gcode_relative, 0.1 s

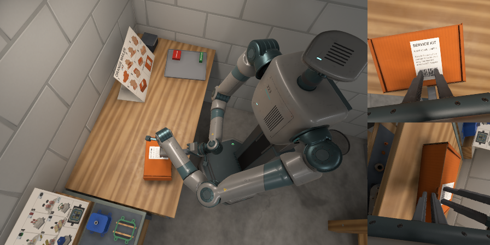R 504 -68 62, 78 -23 -57, 55 -17 82, 12. L 563 -85 90, 2 -1 -100, -28 -96 0, 32. Base. Camera 614 304 1329, -15 -40 -90, -96 28 4

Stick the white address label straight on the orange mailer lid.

T1 G91 G1 X-7.7 Y1.0 Z3.8 A0.0 B0.0 C0.0 S27.0
T2 G91 G1 X2.2 Y2.1 Z13.9 A-0.3 B0.2 C-0.2 S37.8
